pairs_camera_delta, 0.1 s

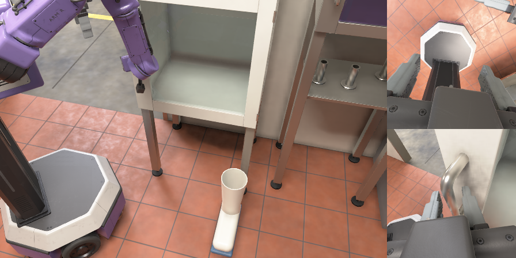R -220 -251 1167, -34 -28 90, 92 -29 26, 33. L -354 -330 1055, 3 69 72, 46 63 -62, 94. Camera 1449, -2 -69 -72

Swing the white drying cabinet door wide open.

R: position x=+0 y=+1 z=+0 grip=-33 | L: position x=+0 y=+0 z=+0
